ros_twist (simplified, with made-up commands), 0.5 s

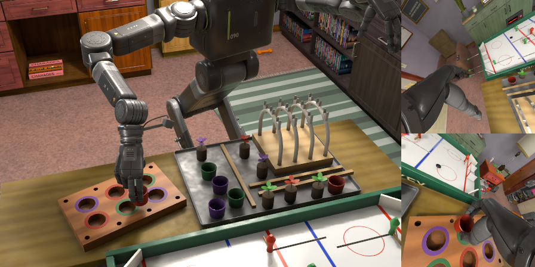R 465 -610 95, 0 0 -100, 86 -52 0, 43, tips 15 17 124, 24 75 125, 6 76 125, -10 42 57, -22 42 51. L 599 81 426, 0 0 -100, -100 0 0, 96, tips 15 12 123, 21 -106 124, 4 -106 125, -13 -107 122, -28 -104 102. Base. Camera 1406 -931 979, -71 40 -58, 50 87 -2

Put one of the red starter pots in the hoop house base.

right_twist: {linear: {x: -0.034, y: -0.204, z: -0.006}, angular: {x: 0.00, y: 0.00, z: -0.18}}
right_gripper: {position: 0.029}
right_thumb: {thumb_x: -0.001, thumb_y: 0.002, thumb_z: -0.001}
right_index: {index_x: 0.000, index_y: 0.000, index_z: 0.000}
right_middle: {middle_x: 0.000, middle_y: 0.000, middle_z: 0.000}
right_ring: {ring_x: 0.000, ring_y: 0.000, ring_z: 0.000}
right_little: {little_x: -0.001, little_y: 0.001, little_z: -0.002}
left_twist: {linear: {x: 0.000, y: 0.000, z: 0.000}, angular: {x: 0.00, y: 0.00, z: 0.00}}
left_gripper: {position: 0.096}
left_thumb: {thumb_x: 0.000, thumb_y: 0.000, thumb_z: 0.000}
left_index: {index_x: 0.000, index_y: 0.000, index_z: 0.000}
left_middle: {middle_x: 0.000, middle_y: 0.000, middle_z: 0.000}
left_ring: {ring_x: 0.000, ring_y: 0.000, ring_z: 0.000}
left_little: {little_x: 0.000, little_y: 0.000, little_z: 0.000}
cmd_vel: {linear: {x: 0.000, y: 0.000}, angular: {z: 0.000}}
